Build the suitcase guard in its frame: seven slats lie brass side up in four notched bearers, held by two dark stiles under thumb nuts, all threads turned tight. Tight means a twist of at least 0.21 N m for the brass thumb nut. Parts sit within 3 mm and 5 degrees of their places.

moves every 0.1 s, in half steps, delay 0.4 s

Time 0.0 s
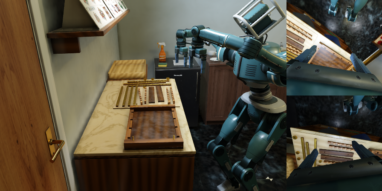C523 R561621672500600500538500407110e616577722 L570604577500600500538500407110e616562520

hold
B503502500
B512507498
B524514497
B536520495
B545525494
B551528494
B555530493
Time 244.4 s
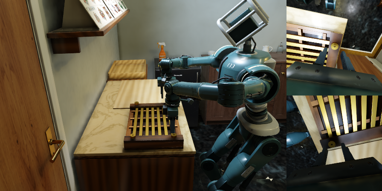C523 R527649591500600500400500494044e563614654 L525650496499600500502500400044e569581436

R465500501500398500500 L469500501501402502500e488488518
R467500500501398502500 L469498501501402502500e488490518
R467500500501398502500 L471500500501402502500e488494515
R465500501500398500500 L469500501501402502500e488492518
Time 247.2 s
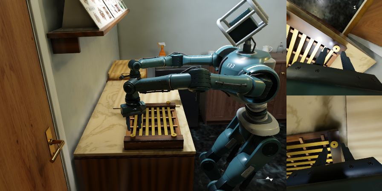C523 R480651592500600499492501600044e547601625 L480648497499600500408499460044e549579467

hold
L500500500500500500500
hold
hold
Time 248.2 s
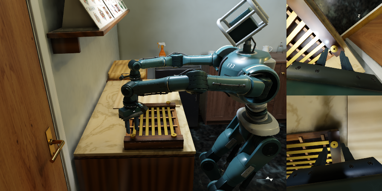C523 R480651592500600499488501599040e547602625 L478652497500600500422500437035e547582470

R498524501501488502500 L500524500500482500500
R498526501500494500500 L500528500500490500500
R500518500 L500520500
hold
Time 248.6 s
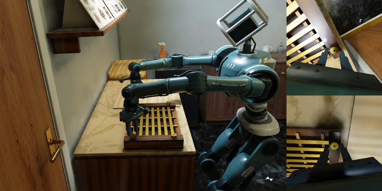C523 R480655592500600499474501597033e547604626 L478655497499600500434500425032e547583470

hold
hold
R500500500500502500488 L500500500500500500488
R500500500500510500500 L500500500500510500500
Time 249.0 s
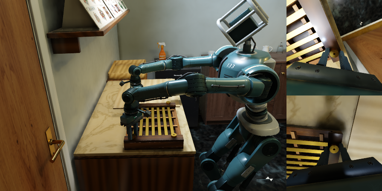C523 R480659592500600499470501595033e547606625 L478660497499600500439500421033e546586470

R500500500500546500500 L500498500500546500500
R500500500500586500500 L500498500500586500500
R500500500500608500500e499498498 L500500500500608500500
R500500500500612500493 L500500500500612500500
R500500500500612500504 L500500500498612501500
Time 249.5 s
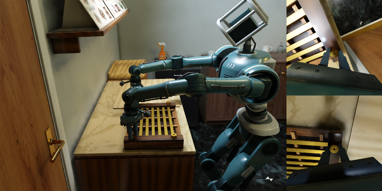C523 R480659592500600499473501596027e547606626 L478660497499600500437500422026e546586470

R500500500500614500500 L500500500498612501500
R500500500500614500500 L500500500498614501500
R500500500500612500500e499496498 L500500500498614501500
R500500500500612500500 L500500500498614501500
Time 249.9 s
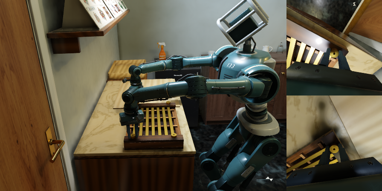C523 R480659592500600499543501590027e547606625 L478660497499600501401499483025e547588469

R500500500500614500500 L500500500500612500500
R500500500500614500500 L500500500499614498500
R500500500500614500500 L500500500498614501500
R500500500500612500500 L500500500498612501500
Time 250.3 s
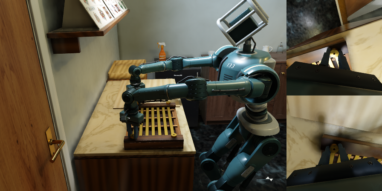C523 R480659592500600500596500529027e547607625 L478660497499600500421499562025e547590468

R500500500500612500500e501500502 L500500500498612501500
R500500500500614500500 L500500500499614498500e501498504
R500500500501614502500 L500500500497614499500
R500500500501612502500 L500500500498612501500
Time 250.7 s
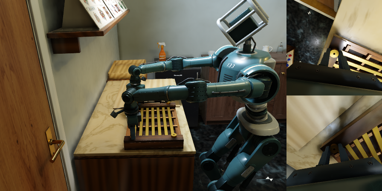C523 R480659592500600500585499448027e547608624 L478660497499600501493499600025e547591467

R500500500500612500500 L500500500500612500500
R500500500500614500500 L500500500500614500500
R500500500500614500500 L500500500500614500500
R502500499500614500500e501500502 L500500500498612501500
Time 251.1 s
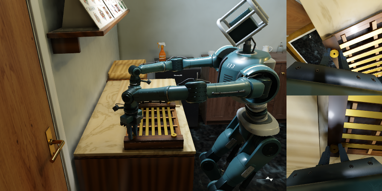C523 R480659592500600500519499402027e547608624 L478660497499600500570500572025e547592467

R502500499500612500500 L500500500498612501500
R502500499500612500500 L500500500500614500500
R500500500500614500500 L500500500500614500500
R500500500500614500500 L500500500498614501500
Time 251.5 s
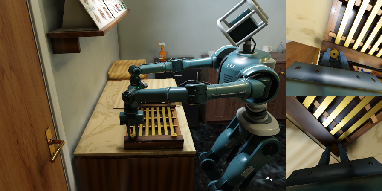C523 R480659592500600499440500420027e547610624 L478660497499600500600501497025e547593467

R502500499500612500500e500502500 L500500500500612500500
R502500499500612500500 L500500500499612498500
R500500500500606500500 L500500500498606501500
R500500500500568500500 L500500500498568501500
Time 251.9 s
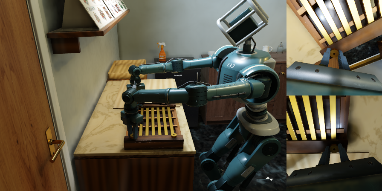C523 R480659592500600499402500481027e547611624 L478660497499600501572501431025e547595466

hold
L500500500500504500500
hold
hold
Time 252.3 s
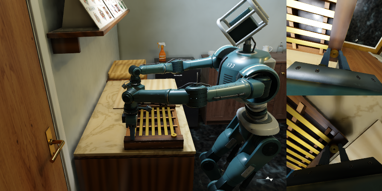C523 R480659592500600499425501566027e547612623 L478660497499600501489501401025e547596466

R500500500500500500510 L500500500500498500510
R500500500500490500506 L500500500500490500508
R500500500500452500500 L500500500500452500500
R500500500500412500500 L500500500500412500500
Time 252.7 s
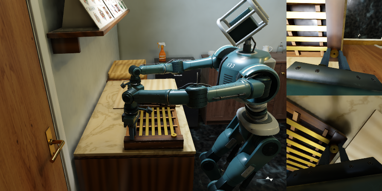C523 R480659592500600499433501574027e547612623 L478660497499600501478500402025e547596466

R500500500500392500500e498488504 L500498500500394500500e498488504
R500500500500388500500 L500498500500390500500
R500498500500388500500 L500498500500388500500
R500500500500388500500 L500502500500388500500
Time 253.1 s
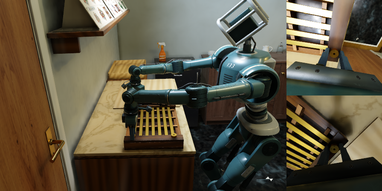C523 R480659592500600499417501556033e547612623 L478660497499600500502500400033e547596466

R500500500500388500500 L498500501500388500500
R500500500500388500500 L498500501501390502500
R500500500500388500500e501490504 L500500500501388502500
R500500500500388500500 L502500499501388502500
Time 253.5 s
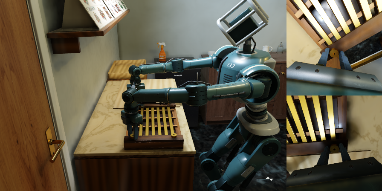C523 R480659592500600500403500477033e547611624 L478660497499600500574500433033e547594466

R500500500500388500500 L500500500500388500500
R500500500500388500500 L500500500502388499500
R500500500500390500500 L500500500502390499500e501488504
R500498500500388500500 L500500500500390500500
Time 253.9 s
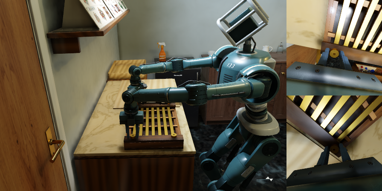C523 R480660592500600500451500413033e547610624 L478660497499600500600501509033e547594467

R500498500500388500500 L500498500500388500500
R500500500502388499500e499492498 L500500500501388502500
R500502500502388499500 L499500498500388500500
R500500500500388500500 L500500500500390500500
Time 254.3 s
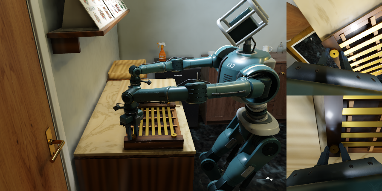C523 R480659592500600499531499405033e547609625 L478660497500600500561500579033e547592467

R500500500500388500500 L500500500500390500500
R500500500500388500500 L502500499500388500500
R500500500500388500500e498492501 L500500500500388500500
R500500500500388500500 L498500501500388500500
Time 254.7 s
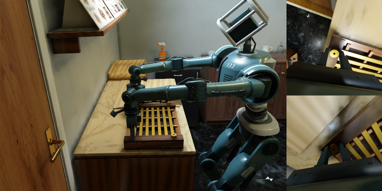C523 R480659592500600500591500458033e547608625 L478660497499600500483499599033e547591468

R498500501500390500500 L500500500500390500500
R500500500500388500500 L500500500500390500500
R500500500500388500500 L500500500500390500500e500488507
R500500500500388500500 L500500500500388500500
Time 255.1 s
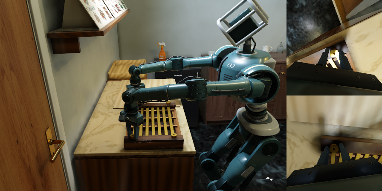C523 R480660592500600499596500529033e547607625 L478660497499600500422499563033e547590468

R500500500500388500500e498490501 L500500500501388502500
R500500500500396500488 L500500500501396502488
R500500500500434500500 L502500499500432500500
R500500500500480500500 L500500500500480500500
